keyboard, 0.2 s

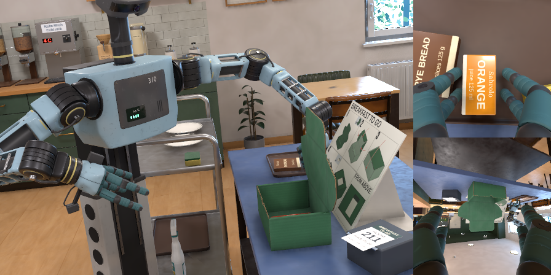R -217 426 1118, 78 53 35, -41 0 91, 112, tips 19 -66 131, 19 66 131, -19 66 131, -19 -66 131. L 324 631 1777, -1 90 44, 100 0 3, 59, tips 19 37 131, 19 -38 131, -19 -38 131, -19 37 131. Base. Camera 1511, -3 27 96, 99 10 0

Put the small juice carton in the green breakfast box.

L> x17 thumb 0 -3 -1 index 0 6 -2 middle 0 6 -2 ring 0 -6 -2
